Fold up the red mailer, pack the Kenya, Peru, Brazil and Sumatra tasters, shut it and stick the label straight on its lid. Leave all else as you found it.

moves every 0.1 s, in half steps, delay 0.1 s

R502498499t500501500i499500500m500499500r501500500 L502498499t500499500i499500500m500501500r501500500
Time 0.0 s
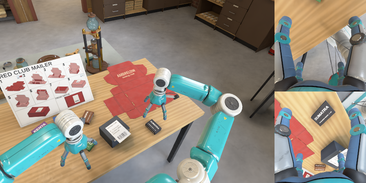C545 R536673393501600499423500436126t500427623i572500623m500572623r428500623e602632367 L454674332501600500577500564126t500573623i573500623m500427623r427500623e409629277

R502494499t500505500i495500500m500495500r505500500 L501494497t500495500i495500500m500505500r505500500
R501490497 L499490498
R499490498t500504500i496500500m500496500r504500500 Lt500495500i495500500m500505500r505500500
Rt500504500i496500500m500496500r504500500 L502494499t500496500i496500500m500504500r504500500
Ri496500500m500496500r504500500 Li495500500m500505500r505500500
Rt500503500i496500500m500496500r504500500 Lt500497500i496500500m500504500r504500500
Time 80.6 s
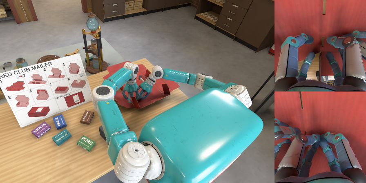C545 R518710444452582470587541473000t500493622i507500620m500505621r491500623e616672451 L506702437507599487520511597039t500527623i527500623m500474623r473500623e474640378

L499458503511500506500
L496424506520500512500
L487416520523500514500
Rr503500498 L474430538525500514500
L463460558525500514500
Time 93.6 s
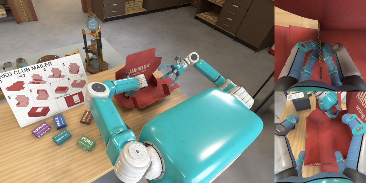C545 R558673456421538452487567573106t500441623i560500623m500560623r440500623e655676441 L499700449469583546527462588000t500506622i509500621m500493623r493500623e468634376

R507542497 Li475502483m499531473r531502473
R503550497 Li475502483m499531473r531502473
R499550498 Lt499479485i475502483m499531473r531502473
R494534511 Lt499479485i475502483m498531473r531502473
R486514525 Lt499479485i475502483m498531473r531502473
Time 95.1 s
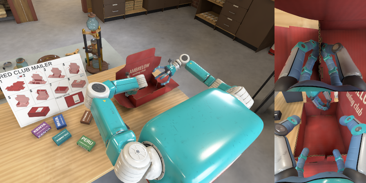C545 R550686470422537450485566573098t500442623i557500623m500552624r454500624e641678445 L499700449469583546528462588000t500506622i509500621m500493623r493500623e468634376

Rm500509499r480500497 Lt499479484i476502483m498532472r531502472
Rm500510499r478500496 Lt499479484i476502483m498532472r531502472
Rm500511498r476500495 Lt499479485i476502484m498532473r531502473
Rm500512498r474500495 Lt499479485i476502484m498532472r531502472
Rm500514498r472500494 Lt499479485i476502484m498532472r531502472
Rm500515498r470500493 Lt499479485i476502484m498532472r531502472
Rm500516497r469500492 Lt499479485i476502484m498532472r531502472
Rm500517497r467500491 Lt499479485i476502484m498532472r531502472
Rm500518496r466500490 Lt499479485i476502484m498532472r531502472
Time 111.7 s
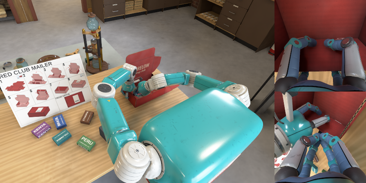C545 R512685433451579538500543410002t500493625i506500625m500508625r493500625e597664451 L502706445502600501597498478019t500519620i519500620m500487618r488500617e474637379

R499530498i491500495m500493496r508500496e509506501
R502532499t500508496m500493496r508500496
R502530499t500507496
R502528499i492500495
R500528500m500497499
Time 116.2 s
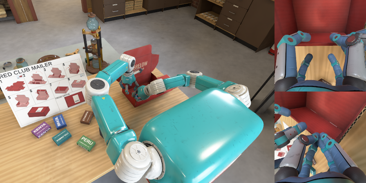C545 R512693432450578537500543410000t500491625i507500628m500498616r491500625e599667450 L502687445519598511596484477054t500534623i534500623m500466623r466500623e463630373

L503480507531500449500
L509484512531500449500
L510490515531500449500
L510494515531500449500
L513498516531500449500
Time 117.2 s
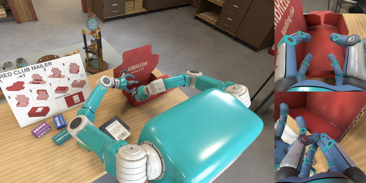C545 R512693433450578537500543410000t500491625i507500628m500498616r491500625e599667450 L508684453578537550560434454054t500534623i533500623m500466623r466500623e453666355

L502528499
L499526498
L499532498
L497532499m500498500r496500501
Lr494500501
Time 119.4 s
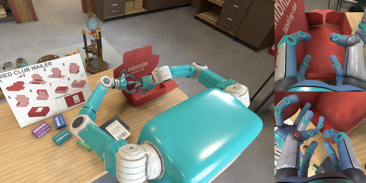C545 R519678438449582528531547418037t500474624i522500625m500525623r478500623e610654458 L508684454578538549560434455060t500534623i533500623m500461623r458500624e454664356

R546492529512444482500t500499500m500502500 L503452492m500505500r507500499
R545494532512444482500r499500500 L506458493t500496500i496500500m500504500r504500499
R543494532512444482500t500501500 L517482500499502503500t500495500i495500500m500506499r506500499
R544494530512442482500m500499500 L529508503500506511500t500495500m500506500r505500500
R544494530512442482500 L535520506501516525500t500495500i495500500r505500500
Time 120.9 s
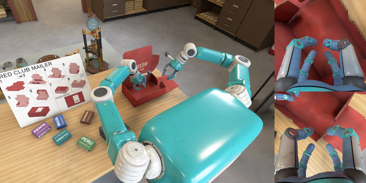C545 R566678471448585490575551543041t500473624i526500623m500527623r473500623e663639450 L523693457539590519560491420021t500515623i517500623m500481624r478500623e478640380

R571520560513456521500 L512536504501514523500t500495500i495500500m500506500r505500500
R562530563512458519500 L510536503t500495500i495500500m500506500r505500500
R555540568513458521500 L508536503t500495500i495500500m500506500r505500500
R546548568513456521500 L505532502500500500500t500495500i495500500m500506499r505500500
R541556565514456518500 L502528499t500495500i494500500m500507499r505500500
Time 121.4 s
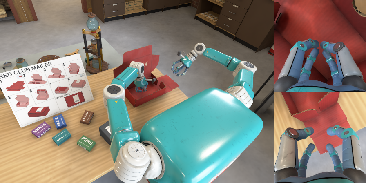C545 R583686489438575475540557572041t500473624i526500623m500527623r473500623e663649449 L525704458527595516553499415006t500508623i511500623m500489624r485500623e486643382

R531564556512460519500 L500524500t500495500i494500500m500506500r506500500
R524572544512462519500 L501524497i493500499m500505500r506500500
R517582527510472513500 L501524497t500497499m500505499r506500499
R507586512505484507500t500501500i499500501m500499501r501500500 L501526497r505500500
R491560499500492504500 L501530497r505500500
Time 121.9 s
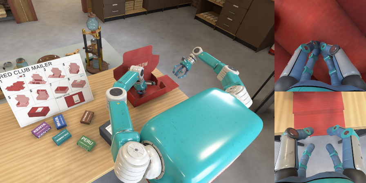C545 R589705500437567461504554584040t500473624i526500623m500527623r473500623e644660454 L525709458527595517553500415000t500505624i509500625m500493624r492500623e488646382

R474522489498498505500i499500500 Lr505500500
R467504483497502508500m500499500 Lt500491495i485500492m500512493r510500495
R467498481497502508500t500502500i498500500m500497500r502500500 Lt500482488i473500481m500524483r521500485
R473476487495500509500t500504498i495500498m500494498r505500498 Lt500475481i464500469m500534471r530500474
R483450496493500509500t500502500i498500500m500498500r502500500
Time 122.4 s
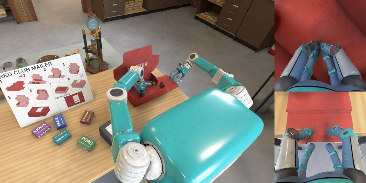C545 R582710496433561458499556583037t500475623i525500623m500525623r475500623e644664452 L526709458527595517553500415000t500505623i507500625m500495623r493500623e488646382

R483432494495500509500
R476426488i501500501 Lr530500475
R464430480501500497500
R451432474507500491500
R440440468516500474500
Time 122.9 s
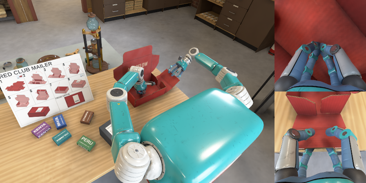C545 R575692492432559457498557582034t500477623i524500623m500524624r476500623e649658453 L526709458527595517553500415000t500504623i506500624m500495623r494500622e488646382

R434446464526500457500
R431458461531500449500r501500500
R428472460530500447500
R428488460529500449500m500499499
R431500463527502455500
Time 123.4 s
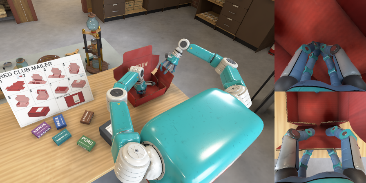C545 R557681481465591477516530594034t500477623i524500623m500524623r476500623e637644460 L526709458527595517553500415000t500504623i506500624m500495623r494500622e488646382

R455504475518502469500r502500500
hold
R510482503498500501500
R523458508496500506500
R529444508495500509500m500500501
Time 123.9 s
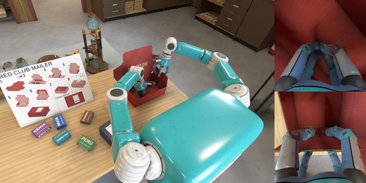C545 R552679477481598488521516596033t500477623i524500623m500523623r477500624e631640461 L526709458527595517553500415000t500504623i506500624m500495623r494500622e488646382

R529446508495500509500r501500499
R519464505
Rr500500499
Rr499500500
R500500504
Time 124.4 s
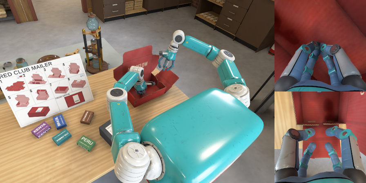C545 R557670478477596486520519596034t500477623i524500623m500523624r477500623e635636461 L526709458527595517553500415000t500504623i506500624m500495623r494500622e488646382

R502500506498500501500t500498500i502500500m500502500r497500501
R524506516495500509500t500490500i510500500m500510500r489500501
R552516533491500514500t500482500i518500500m500518500r482500501
R566520542490500517500r484500500
R567520544488500520500
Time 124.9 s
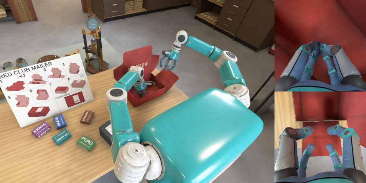C545 R564672482470593481519525595056t500465624i534500624m500534624r466500624e644639458 L526709458527595517553500415000t500504623i506500624m500495623r494500622e488646382

R567520544488500520500
R569520543488500520500
R566524542488500518500
R564530541488500518500
R553544535488500518500
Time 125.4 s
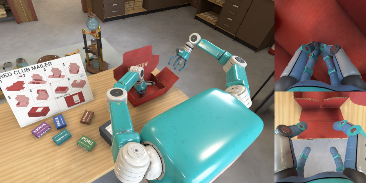C545 R582678493453583471512539591070t500458624i542500623m500541624r459500623e654643454 L526709458527595517553500415000t500504623i506500624m500495623r494500622e488646382

R541560527488500518500
R524572516488500520500
R512578508488500520500
R504582505488500518500
R499578503490500517500
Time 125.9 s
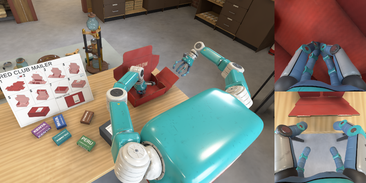C545 R590695498439569462504551586070t500458624i542500623m500541624r459500623e651655453 L526709458527595517553500415000t500504623i506500624m500495623r494500622e488646382

R481548490493500514500
R458508476495500509500
R445486470497500503500
R445484470497500503500
R447484470498500505500
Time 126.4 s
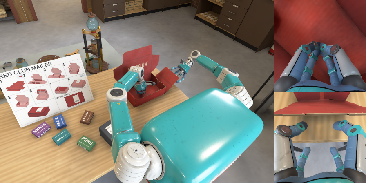C545 R580702493433561458499556583070t500458624i542500623m500541624r459500623e650661451 L526709458527595517553500415000t500504623i506500624m500495623r494500622e488646382

R446484468496500506500
R444484468
R445486470497500503500
R445486470496500506500
R445484470496500506500t500497500i502500500m500502500r498500500
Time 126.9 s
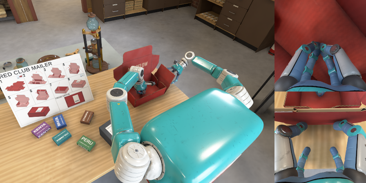C545 R566698483430556456496558581069t500459623i542500623m500541624r459500623e649663451 L526709458527595517553500415000t500504623i506500624m500495623r494500622e488646382

R455480475
R469476482
R473478487t500492500i505500500m500505500r495500500
R471482486t500494500i502500500m500502500r498500500
R476490488t500484499i509500500m500510500r491500500
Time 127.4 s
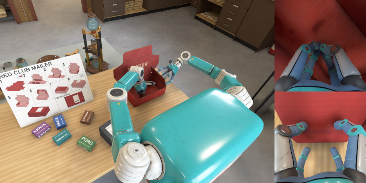C545 R556692477429555455495559580074t500457623i545500623m500544624r455500623e647663452 L526709458527595517553500415000t500504623i506500624m500495623r494500622e488646382

R482498492501500497500t500483499i509500500m500510500r490500500
R486502493503500497500t500483499
R487502494502500495500t500495500i508500500
R488504496502500495500t500503501
R487504494502500495500t500507501m500500499r500500499
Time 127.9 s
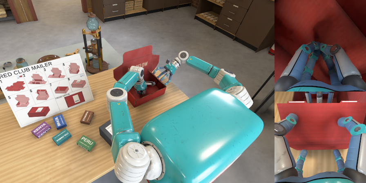C545 R552691475430557456497558581102t500439622i553500623m500554624r446500624e645663452 L526709458527595517553500415000t500504623i506500624m500495623r494500622e488646382

R487506494507500486500r501500500
R488508496516500474500t500505500i500500499m500499500
R488514496518500469500t500507500i495500500m500495500r506500500
R490522497518500469500t500512500i485500500m500487500r515500500
R494522500516500474500t500521499i473500498m500474498r528500498
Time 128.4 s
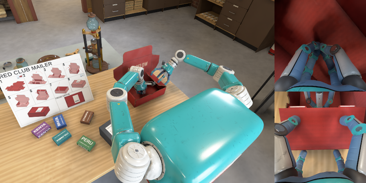C545 R549693473443573464506548587093t500446623i554500623m500552623r446500623e642657456 L526709458527595517553500415000t500504623i506500624m500495623r494500622e488646382

R494518502513500478500t500515500i478500499m500480499r522500499
R492514501512500480500t500503500i493500500m500492500r510500500
R488512498512500480500t500492501i506500501m500503500r499500500
R488514498510500481500t500493500i507500500r498500500
R491516499510500481500t500497500i505500500m500503500r499500500
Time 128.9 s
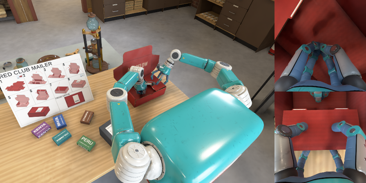C545 R549697474459588475515534593072t500456623i541500623m500542623r456500623e636652458 L526709458527595517553500415000t500504623i506500624m500495623r494500622e488646382

R494514502510500481500t500502500i501500500
R497514503510500481500i497500500r500500501
R499514503510502481500t500505500i495500500r501500500
R500514504510502481500t500505500r500500499
R500514506510500481500t500505500r500500499
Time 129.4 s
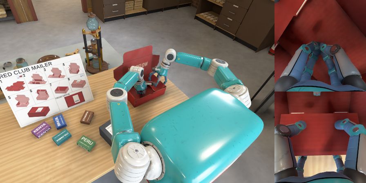C545 R548700474474595484520521596074t500457623i544500623m500544623r455500623e630650460 L526709458527595517553500415000t500504623i506500624m500495623r494500622e488646382

R500510506510500481500t500502500m500496500r503500500
R502508506509500484500t500505499i491500499m500490499r510500499
R502510506509500484500t500505499
R503510507509500484500
R502508506507500486500r503500500
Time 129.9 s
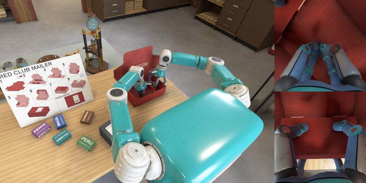C545 R548702475489599493522509597060t500463623i539500622m500536622r463500622e624648460 L526709458527595517553500415000t500504623i506500624m500495623r494500622e488646382

R502506506506500487500
R502506506506500489500i496500500
R502506506505500491500
R502506506503500492500
R502504506503502492500
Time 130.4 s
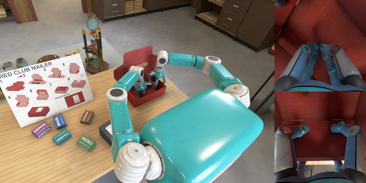C545 R549703476499600499522501598057t500464622i536500622m500534622r465500622e620647461 L526709458527595517553500415000t500504623i506500624m500495623r494500622e488646382

R502504506503502492500
R502506506504500494500
R502506506i499500500
R504504505501500497500
R504504505
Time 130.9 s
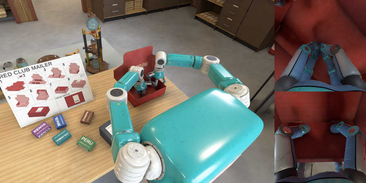C545 R550704476504600503522496597057t500464622i535500622m500534622r465500622e619647461 L526709458527595517553500415000t500504623i506500624m500495623r494500622e488646382

R504504505501500497500
R504506505
hold
R501504504496500501500
R501502504495500504500t500506499i492500499m500494499r506500499
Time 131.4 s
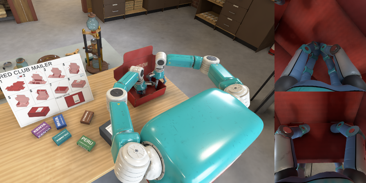C545 R551705477505600503522496597057t500464622i535500622m500534622r465500622e619647461 L526709458527595517553500415000t500504623i506500624m500495623r494500622e488646382

R501502502496502506500
R499502503496500506500t500507499i491500499m500493499r507500499
R501502504496500506500t500507499i490500498m500493499r507500499
R501502504496500506500t500507499i489500498m500493499r507500499
R503502503498500505500t500508499i487500497m500492498r508500498
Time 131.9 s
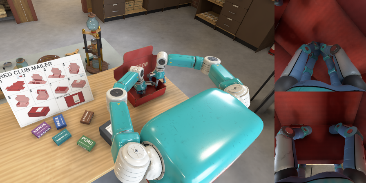C545 R550705477499600499522501598043t500470622i531500622m500527621r472500621e622648461 L526709458527595517553500415000t500504623i506500624m500495623r494500622e488646382

R504500505t500509498i486500496m500492498r508500498
R504500505498502501500t500510498i485500496m500491498r509500498
Rt500510497i483500494m500491497r509500497
Rt500510497i482500494m500490496r510500497
Rt500511496i481500492m500489495r511500495 L499526498
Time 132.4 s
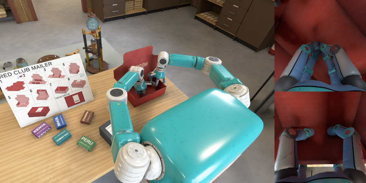C545 R550705477496600498522503597033t500475622i527500622m500521620r478500620e623648460 L526709458527595517553500415000t500504623i506500624m500495623r494500622e488646382

Ri480500492m500488495r512500495 L499504498
Rt500512495i478500491m500487494r513500494 L499476498
Rm500486494r514500494 L500448500
Rt500513495i476501490m501484493r516500493 L501430497
Rt500513494i476501489m501483492r517500492 L503430497
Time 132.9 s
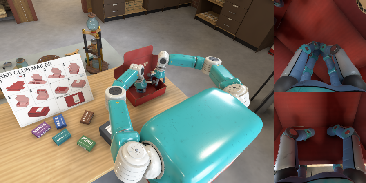C545 R550705477496600498523503597031t500476622i527500622m500521620r478500620e623648461 L525702458527595516553499415000t500504623i506500624m500495623r494500622e485641382

Rt500514494i475501488m501482491r518500491 L500430500500498500500
Ri474501487m501481490r519501490 L499432498496480495500
Rt500515493i473501486m501480489r520501489 L498432494492458490500
R487502490i475501487m501479488r521501489 L490438485491446488500t500478483i467500472m500530474r528500476
R471500477i477501487m501479487r521501488 L481444473488442487500t500484489i475500482m500523483r520500485
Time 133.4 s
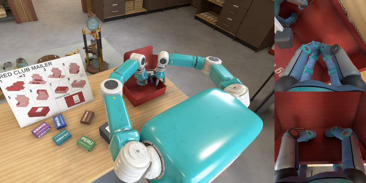C545 R550706477497600498523503597023t500482620i520500620m500518619r481500619e622648460 L525684457527594518570494428000t500504623i506500624m500495623r494500622e479631381

R460498469500498500500t500508496i482501491m500482490r517501491 L472456462488442487500t500491494i485500490m500513491r511500493
R460496471t500505499i490502496m500489495r509501497 L466470453490444487500t500497498i493500496m500505497r502500498
R462496470t500506499i490502496r508501497 L464482448490444487500i493500496
R460496471500498500500i490502496m500488495r508502497 L461490447488444487500i493500496
R461496473i490502496m500488494r509502496 L461492447488442487500
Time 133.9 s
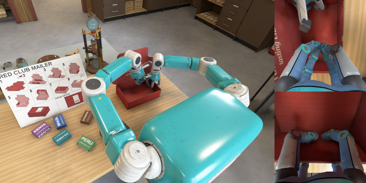C545 R540706470497600498522503598014t500485619i514500619m500513618r488500618e613649460 L516675446527593524595479475000t500505624i508500625m500494624r491500623e461625371

R463498472i490502495r509502495 L461492447488442487500e443482454
R462496470i489502495m500488493r509502495 L461492445488444487500t500496497e449480454
R462498470i489503495r509502495 L461492447490444487500
R461498473500498500500i489503495r509502495 L461492447490442487500
R463498472i490503494r509502495 L464492448488442486500i493500496
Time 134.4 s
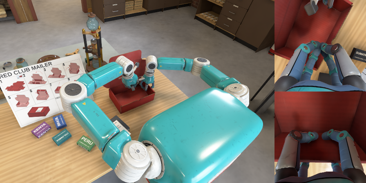C545 R529706462498600498521503598014t500485620i514500620m500512619r488500618e602650458 L505674431524593529590467530000t500506623i508500625m500494623r491500623e446621358

R463498472i490503494r509503495 L488496466493444483500m500506497
R463498472i490503494m499488493r509503495 L522502489501442480500
R477496481i490503495m499488493r509503495 L538506502504440479500
R492496490t500507496i488503493m499486491r511503493 L541508505504440477500
Rt500506497i490503495m499488493r509503495 L540508508504440477500
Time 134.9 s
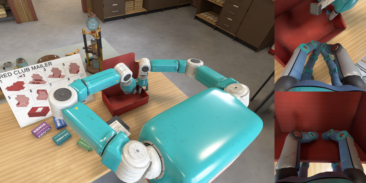C545 R521706456498600498520503598014t500485620i514500619m500512619r488500618e595650455 L507674427522589540553455571000t500506623i508500624m500494623r491500623e444621355

Ri490504495m499488493r509503495 L540510510504440477500
Ri490504494m499487492r509503494 L537510511504440479500t500496498e523514530
Ri490504494m499487492r509503494e500504500 L536512514504440479500e528518532
Ri490504494m499487492r509503494 L537512517504440477500m500505497r504500498e531526535
Ri490504495m499487492r509503495 L535510518504440477500
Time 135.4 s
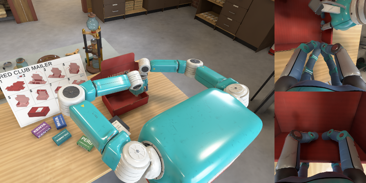C545 R521706456498600498520503598014t500485620i514500619m500512619r488500618e595650455 L517678431513583554497446584000t500506623i508500624m500494623r491500623e451626363

Ri490504495m499487492r509503495 L532512520504438479500
Ri490504495m499487492r509504495 L530514522506438478500
Ri490504495m498487492r509504495 L529514523506440478500
Ri490504495m498487492r510504494 L529514523504440479500
Ri490504495m498486491r510504494 L529514525504440479500e556528533
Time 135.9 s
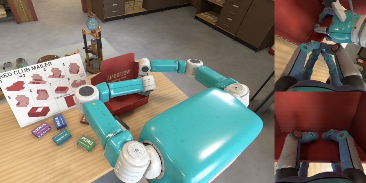C545 R521706456498600498520503598014t500485620i514500619m500512619r488500618e595650455 L524682437496580560442449564000t500506623i508500624m500494623r491500623e464637373

Ri490504495m498486491r510504494 L527512526506442478500i494500497
Ri490504495m498486491r510504494 L517508517505462485500
Ri490504495m498486491r510504494 L508502503502486495500t500497498
Ri490505495m498486491r510504494
Ri491505495m498486491r510504494 L499498498500500500500
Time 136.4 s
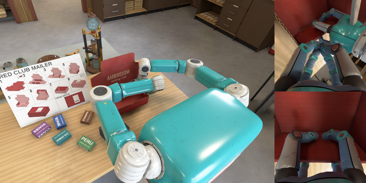C545 R521706456498600498520503598014t500485620i514500619m500512618r488500618e595651455 L529685442486579560418457537000t500506623i508500624m500494623r491500623e472640378

R502498499i491505495m498486491r510504494
Ri491505495m498486491r510504494
Rt500505497i491505495m498486490r510504494 L501496497
Ri491505496m498485491r510504494 L501496493500504500500
Ri491505496m498485491r510504494 L500498489500508500500
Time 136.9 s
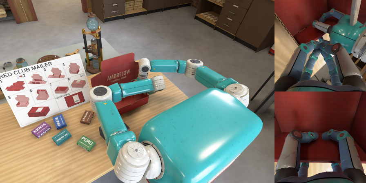C545 R521706456498600498520503598014t500485620i514500619m500512618r488500618e595651455 L529685441487579560418457539000t500506623i508500624m500494623r491500623e471640377

Ri491505496m498485491r510504494 L500510489
Ri491505495m498485490r510504494 L502524495
Rt500505498i491505495m498485490r510505494 L504530499500502500500
Ri491505495m498485490r510505494 L502532499
Ri491505496m498485490r510505494 L501530497
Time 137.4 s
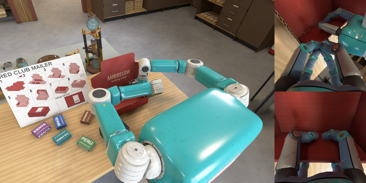C545 R521706456498600498520503598014t500485620i514500620m500512618r488500618e595651455 L529691441488579560420457541000t500506623i509500624m500496622r491500623e470644376

Ri491505496m498485490r510505494 L501528497
Ri491505495m498485490r510505494 L499524498t500496497
Rt500508496i487505493m498483488r512505492 Lm500497502
Rt500510495i484505491m498480486r515504490 Lt500490495i489500494m500500501r509500496
Rt500512493i482505488m498478483r518504488 Li488500494
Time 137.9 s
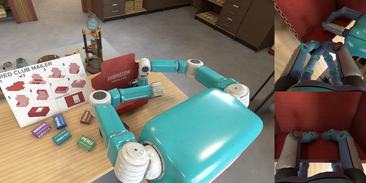C545 R521706456498600498520503598013t500485620i514500620m500512618r489500618e595651455 L529693440489578561420457541000t500510624i509500625m500502618r490500623e471646376

Rt500510494i484504490m498481486r515502490 Lt500489496r510500496
Rt500504498i493502497m499491495r507502496 Li487500494m500501501
Rt500500501i499500500m500499500r501500500 Lt500489495r510500495
Rt500501500 L496518500
Rt500501500i499500500m500499500r501500500 L496520500t500488495
R500498500t500501499r501500499 Li486500493m500501500
